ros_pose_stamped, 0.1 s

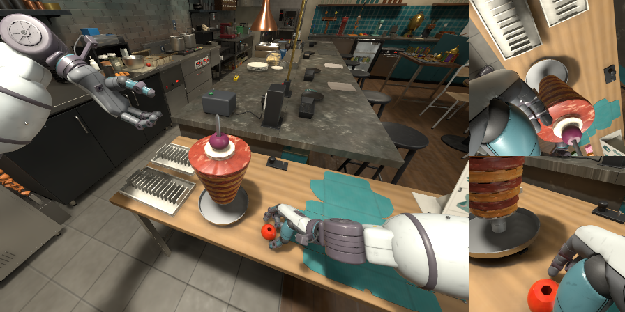R 504 -91 31, -8 46 -88, 98 17 0, 49, tips 22 11 153, 21 105 155, 9 55 93. L 623 276 434, -8 -99 -8, 0 -8 100, 43, tips 22 -26 153, 30 -89 155, 6 -89 155. Base. Head 6 41. Camera 222 9 624, 75 8 -66, 10 -99 0
right_pose: {position: {x: 0.5036, y: -0.0911, z: 0.0308}, orientation: {x: -0.623, y: -0.743, z: -0.155, w: 0.186}}
right_gripper: {position: 0.0486}
right_thumb: {thumb_x: 0.0217, thumb_y: 0.0108, thumb_z: 0.1534}
right_index: {index_x: 0.0213, index_y: 0.1050, index_z: 0.1545}
right_middle: {middle_x: 0.0087, middle_y: 0.0546, middle_z: 0.0931}
left_pose: {position: {x: 0.6231, y: 0.2761, z: 0.4342}, orientation: {x: 0.734, y: -0.029, z: -0.028, w: 0.678}}
left_gripper: {position: 0.0426}
left_thumb: {thumb_x: 0.0216, thumb_y: -0.0263, thumb_z: 0.1529}
left_index: {index_x: 0.0297, index_y: -0.0893, index_z: 0.1546}
left_middle: {middle_x: 0.0057, middle_y: -0.0893, middle_z: 0.1547}
base: {forward: 0.0000, left: 0.0000, turn_left: 0.000}
head: {pan: 0.101, tilt: 0.720}

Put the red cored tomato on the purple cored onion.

right_pose: {position: {x: 0.5036, y: -0.0914, z: 0.0311}, orientation: {x: -0.624, y: -0.743, z: -0.155, w: 0.186}}
right_gripper: {position: 0.0420}
right_thumb: {thumb_x: 0.0217, thumb_y: 0.0158, thumb_z: 0.1534}
right_index: {index_x: 0.0213, index_y: 0.1000, index_z: 0.1545}
right_middle: {middle_x: 0.0087, middle_y: 0.0547, middle_z: 0.0934}
left_pose: {position: {x: 0.6230, y: 0.2760, z: 0.4342}, orientation: {x: 0.734, y: -0.029, z: -0.028, w: 0.678}}
left_gripper: {position: 0.0430}
left_thumb: {thumb_x: 0.0214, thumb_y: -0.0260, thumb_z: 0.1531}
left_index: {index_x: 0.0297, index_y: -0.0894, index_z: 0.1546}
left_middle: {middle_x: 0.0057, middle_y: -0.0893, middle_z: 0.1546}
base: {forward: -0.0001, left: -0.0001, turn_left: 0.000}
head: {pan: 0.103, tilt: 0.720}
